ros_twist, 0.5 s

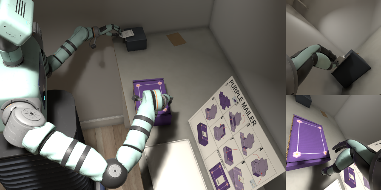R 534 -77 982, -1 9 -100, 76 64 5, 70, tips 12 -2 104, 18 80 105, 3 80 106. L 443 516 939, 78 9 -62, -62 -1 -78, 0, tips 13 -35 104, 19 -45 104, 5 -43 106. Base. Camera 305 -824 1956, 13 65 -75, 98 -20 0

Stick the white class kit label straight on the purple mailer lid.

right_twist: {linear: {x: -0.001, y: 0.000, z: 0.000}, angular: {x: 0.00, y: 0.00, z: 0.00}}
right_gripper: {position: 0.070}
right_thumb: {thumb_x: 0.000, thumb_y: 0.000, thumb_z: 0.000}
right_index: {index_x: 0.000, index_y: 0.000, index_z: 0.000}
right_middle: {middle_x: 0.000, middle_y: 0.000, middle_z: 0.000}
left_twist: {linear: {x: -0.066, y: -0.001, z: 0.044}, angular: {x: 0.00, y: 0.00, z: 0.00}}
left_gripper: {position: 0.000}
left_thumb: {thumb_x: 0.000, thumb_y: 0.000, thumb_z: 0.000}
left_index: {index_x: 0.000, index_y: 0.000, index_z: 0.000}
left_middle: {middle_x: 0.000, middle_y: 0.000, middle_z: 0.000}
cmd_vel: {linear: {x: 0.000, y: 0.000}, angular: {z: 0.000}}
